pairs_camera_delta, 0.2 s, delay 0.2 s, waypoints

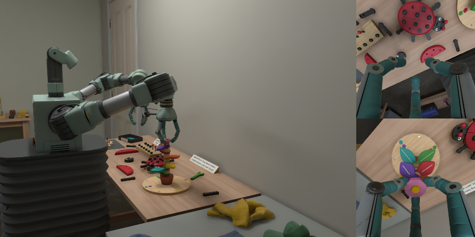R -52 95 1416, 0 99 16, 64 -12 76, 35, tips 0 -25 146, 22 13 146, -22 13 146. L -204 21 1694, -1 99 17, 44 15 -88, 43, tips 0 29 146, 25 -15 146, -25 -14 146. Base. Camera 549, 1 -99 -17

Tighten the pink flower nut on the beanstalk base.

R: position x=+0 y=+0 z=+0 rotation rx=-0.3 ry=+39.6 rz=+6.7 grip=-15 thumb thumb_x=+0 thumb_y=+15 thumb_z=-6 index index_x=-18 index_y=-11 index_z=-9 middle middle_x=+19 middle_y=-11 middle_z=-9 | L: position x=+0 y=+0 z=+1 rotation rx=+0.0 ry=-0.5 rz=-0.1 grip=-1 thumb thumb_x=+0 thumb_y=-1 thumb_z=+0 index index_x=+0 index_y=+0 index_z=+0 middle middle_x=+0 middle_y=+0 middle_z=+0
